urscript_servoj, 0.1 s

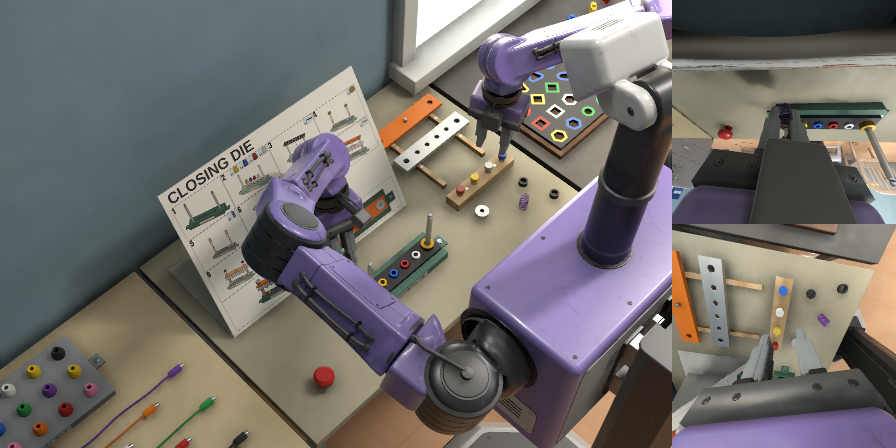R joints 121 65 45 120 -63 -82 -37, 429 -278 128, 0 0 -100, -94 -34 0, 33. L joints 103 9 49 78 -28 -85 60, 466 65 66, -33 9 -94, -26 -97 0, 15. Torso joints 700. Base. Camera -234 704 1496, 43 -39 -81, -69 -72 -2
servoj([2.1154, 1.1275, 0.7861, 2.0932, -1.0928, -1.4383, -0.6415]) # right
rq_move(165) # right
servoj([1.7896, 0.1599, 0.8543, 1.3647, -0.4805, -1.4843, 1.0516]) # left
rq_move(213) # left
set_torso([0.700])
set_base([0.000, 0.000, 0.0000])

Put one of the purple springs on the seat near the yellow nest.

servoj([2.1156, 1.1281, 0.7859, 2.0939, -1.0937, -1.4382, -0.6411]) # right
servoj([1.9490, 0.2240, 0.8876, 1.5143, -0.3948, -1.5598, 1.1288]) # left
rq_move(254) # left
